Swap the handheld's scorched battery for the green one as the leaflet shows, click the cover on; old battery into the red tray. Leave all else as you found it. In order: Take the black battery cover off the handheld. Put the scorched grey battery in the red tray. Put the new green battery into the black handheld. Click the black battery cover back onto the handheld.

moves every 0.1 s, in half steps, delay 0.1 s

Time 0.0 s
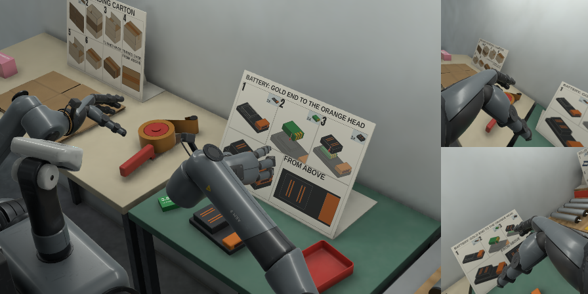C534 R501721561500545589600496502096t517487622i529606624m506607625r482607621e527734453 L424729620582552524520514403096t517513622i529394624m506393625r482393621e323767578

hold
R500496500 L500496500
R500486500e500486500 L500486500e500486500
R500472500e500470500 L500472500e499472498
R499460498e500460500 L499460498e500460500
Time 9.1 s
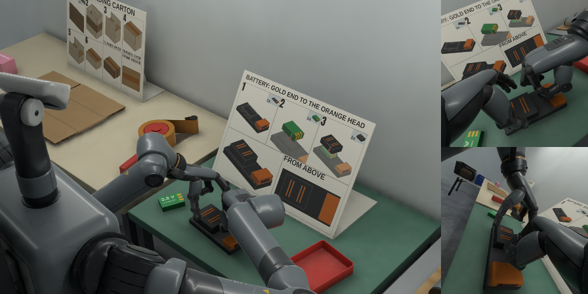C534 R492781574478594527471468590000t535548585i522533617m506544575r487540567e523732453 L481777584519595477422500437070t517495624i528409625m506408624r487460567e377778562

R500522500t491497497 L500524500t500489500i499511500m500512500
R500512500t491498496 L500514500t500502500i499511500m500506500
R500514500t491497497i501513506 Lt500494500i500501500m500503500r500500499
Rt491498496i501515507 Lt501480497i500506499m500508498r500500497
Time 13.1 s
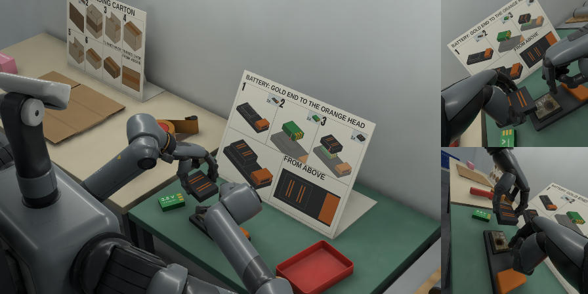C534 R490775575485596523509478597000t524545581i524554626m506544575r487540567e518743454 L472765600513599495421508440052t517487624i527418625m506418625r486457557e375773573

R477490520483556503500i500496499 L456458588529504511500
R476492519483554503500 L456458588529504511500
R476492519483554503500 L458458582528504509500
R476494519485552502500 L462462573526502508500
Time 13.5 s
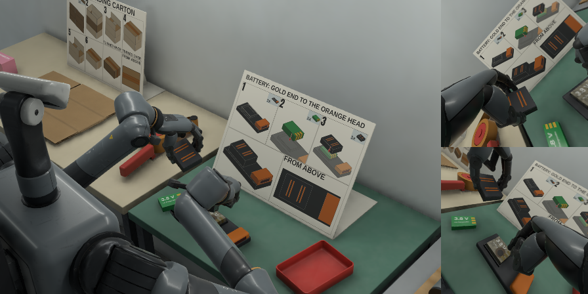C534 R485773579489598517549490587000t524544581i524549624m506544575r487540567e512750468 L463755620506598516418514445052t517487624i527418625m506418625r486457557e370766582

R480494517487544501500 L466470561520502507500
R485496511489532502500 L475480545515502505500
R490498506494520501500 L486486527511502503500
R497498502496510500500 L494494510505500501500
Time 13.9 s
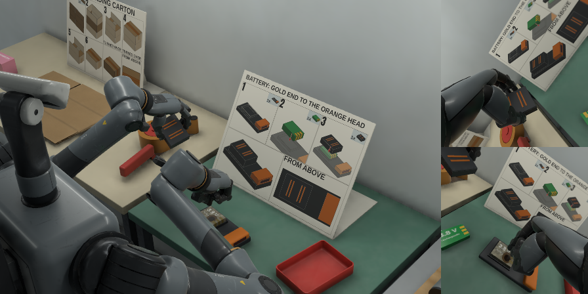C534 R481772583492599511576499565000t524544581i524549624m506544575r487540567e504752484 L455748635502595532416519449052t517487624i527418625m506418625r486457557e365761587

hold
L502500499
hold
Ri500501500 L500500500
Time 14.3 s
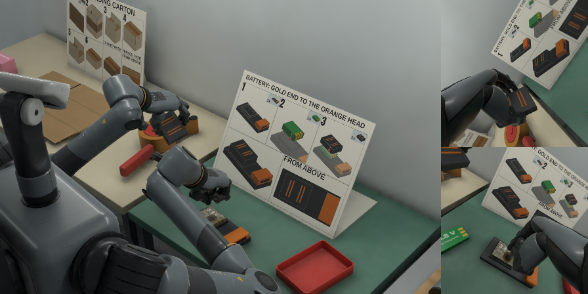C534 R481771583492599510578500563000t524544581i524549624m506544575r487540567e504752485 L455747636501594534416519450052t517487624i527418625m506418625r486457557e365761587

Rt499501510i501512503m500501508
Rt497487533i503532505m500507527
Rt494461542i504543502m500533545
Rt494444529i504541498m500557539
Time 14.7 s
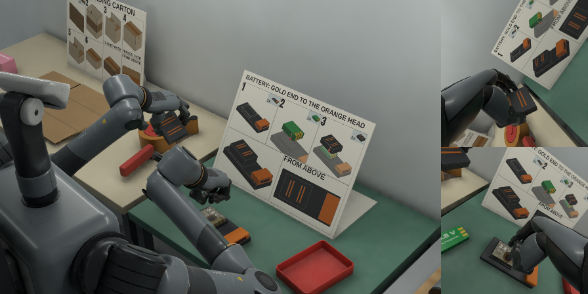C534 R481771583492599509578500563014t521533612i526575629m506551604r487540567e504752485 L455747636501594534416519449052t517487624i527418625m506418625r486457557e365761587

Rt497458511m500548522
Rt499476498i502519495m500530503
Rm500514499
hold
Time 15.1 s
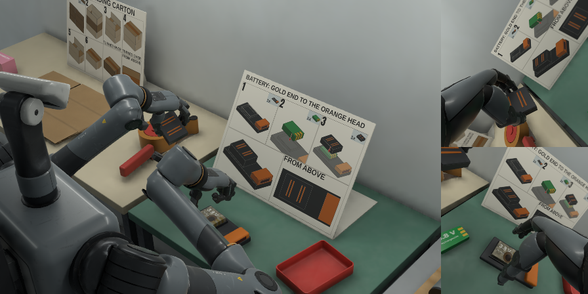C534 R481771583492599509578500563096t517488622i529601625m506603625r487540567e504752485 L455747636501594534416519449052t517487624i527418625m506418625r486457557e365761587

hold
hold
hold
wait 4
R499508503t500510502i500499500m500496500
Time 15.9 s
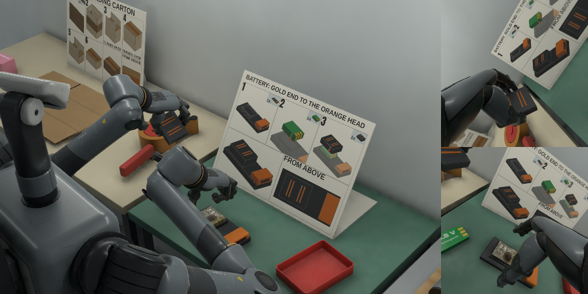C534 R481771583492599509578500563096t517487622i529602625m506607624r487540567e504752485 L455747636501594534416519449052t517487624i527418625m506418625r486457557e365761587

R500518504t500516502i499493500m500491500e502500499
R501526506502502499500t500517501i499490499m500488500e501502497
R502528508t500513500i499492499m500488500
R501528506t500512500i499492499m500488500
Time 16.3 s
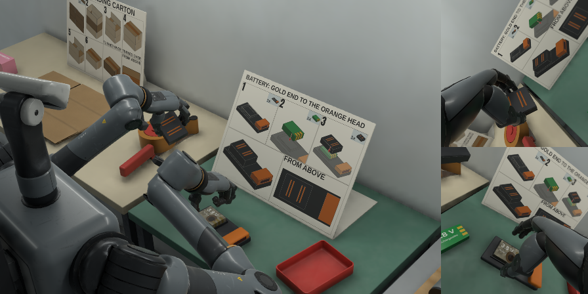C534 R481776584493599510578499562074t517504624i528592625m506596624r487540567e504752485 L455748636501594534416519449052t517487624i527418625m506418625r486457557e365761587

R499528503t500514500i499489500m500488500
R498522501501502502500t500516500i499488500m500488500
R501516502i499488500m500488500
R500510500500500500500t500497500i499488500m500488500
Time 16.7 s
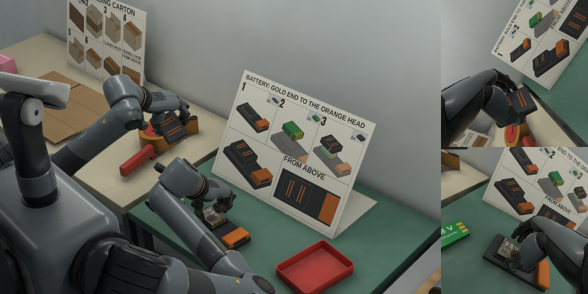C534 R481781585492599510579500562044t517520624i527580625m506581625r487540567e503754484 L455747636501594534416519449052t517487624i527418625m506418625r486457557e365761587

R500506500t500497500i500501500m500501500
Rt500506499i500500499m500501500r500500498 Lt502467492m500519495
Rt501516497i500499499m500501499r500500497
Rt501515497i500494499m500495498r500500497
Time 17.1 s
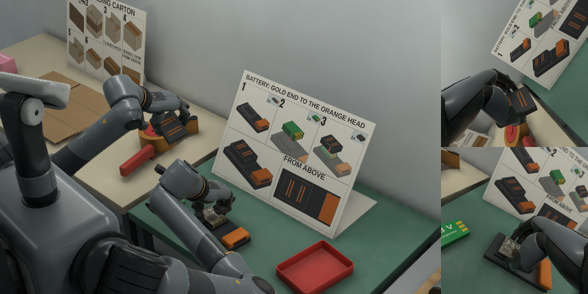C534 R481782585492599510579500562041t517521623i526578624m506578625r487540565e503754484 L455748636501594534416519449052t517487624i527418625m506418625r486457557e365761587

Rt501514497i499490499m500492498r500500497
R500500500t501512498r500500497
Rr500500497
R499498498t501513498r500500497
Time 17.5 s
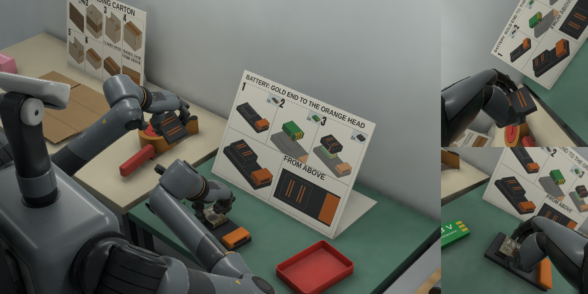C534 R481782585492599510579500562039t517521623i526577624m506577624r487540562e503754484 L455748636501594534416519449052t517487624i527418625m506418625r486457557e365761587

R499484498r500500497
R503468498
R511458491502498499500t501515497r500501498
R523460480505496497500
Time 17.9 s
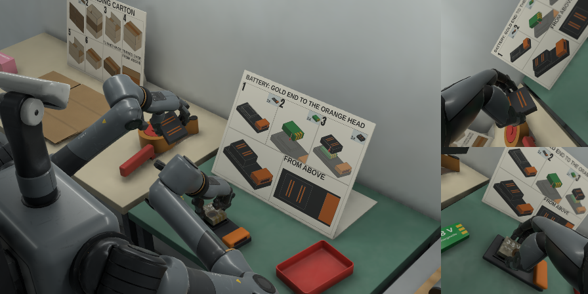C534 R482778585492599511578500562039t517521623i526576624m506576624r487540559e503754484 L455748636501594534416519449052t517487624i527418625m506418625r486457557e365761587

R543468463509494495500e534490450
R560478449512492493500i499492499r500501499e541490423
R572488440514490492500e538492399
R577492434514490492500e532490384
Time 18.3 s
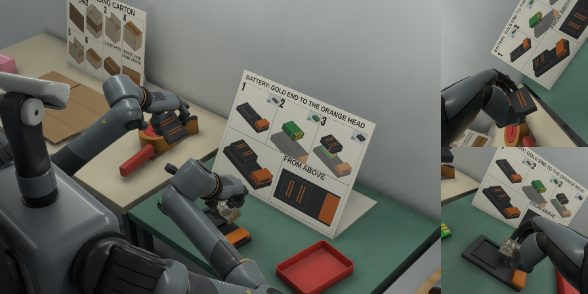C534 R492771576496598518575491566039t516521623i526576624m506576624r487541557e509752473 L455748636501594534416519449052t517487624i527418625m506418625r486457557e365761587

R581496432510488494500e524480382
R583500431507488496500e517470382
R584502433502488499500e513458391
R584504433496488500500e510448406
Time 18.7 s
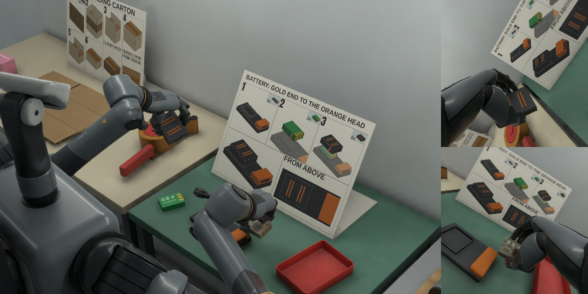C534 R512771559498597524567484572039t516521623i526576625m506576624r487542557e515745441 L455747636501594534416519450052t517487624i527418625m506418625r486457557e365761587

R586506434490490503500e508440419
R585510435485490506500e508434435
R579510440485490506500t503515497r500501499
R569506448487490505500
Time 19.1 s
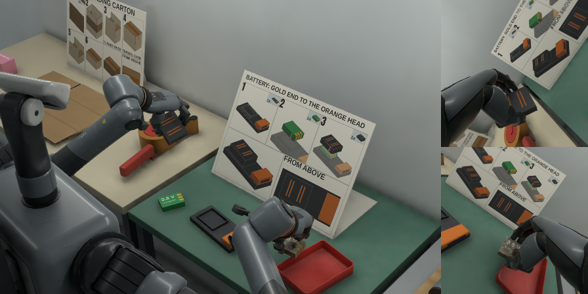C534 R530773544493599515561493579039t516521623i526576625m506576624r487542557e516731426 L455748636501594534416519449052t517487624i527418625m506418625r486457557e365761587

R553504460489494504500
R533502474492496502500
R516500488496498500500
hold
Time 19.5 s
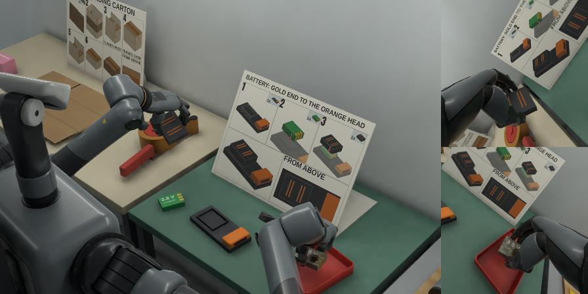C534 R538774537490599508558499582039t517521623i526576625m506576624r486543556e517725423 L455747636501594534416519449052t517487624i527418625m506418625r486457557e365761587

hold
R500500500
R500502500
R504510502498498501500
R507522505
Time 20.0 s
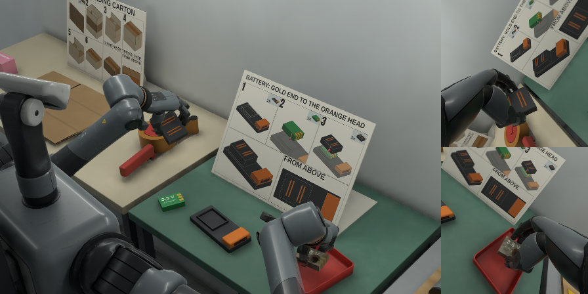C534 R538774537490599508558499581039t517521623i526576625m506576624r486543556e517725423 L455747636501594534416519449052t517487624i527418625m506418625r486457557e365761587

R508532507499498503500
R507538505
R504532502
R500526500
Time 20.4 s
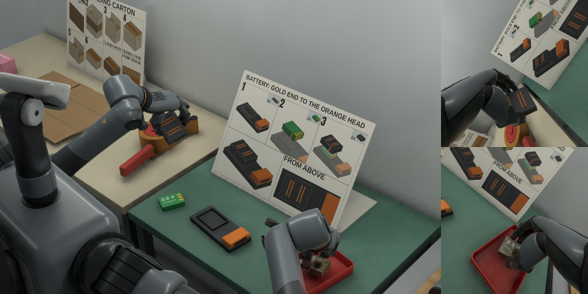C534 R540781538488599507557501582039t517521623i526576625m506576624r486543556e517729425 L455748636501594534416519449052t517487624i527418625m506418625r486457557e365761587

R500518500
R500512500
Lt504466492
hold
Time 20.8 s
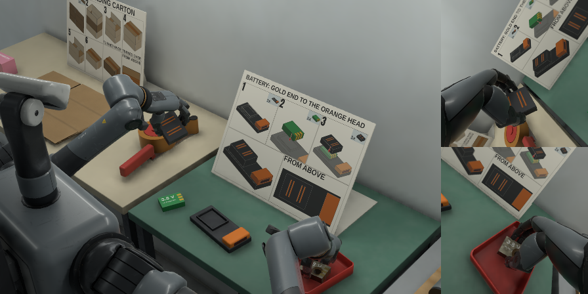C534 R540785538488599507557501582039t517521623i526576625m506576624r486543556e516731426 L455747636501594534416519449052t517487624i527418625m506418625r486457557e365761587

hold
Rt501511498i500494499m500496499
R500496500t500504500i500498500m500499500
R500482500t500499500i500501500m500501500
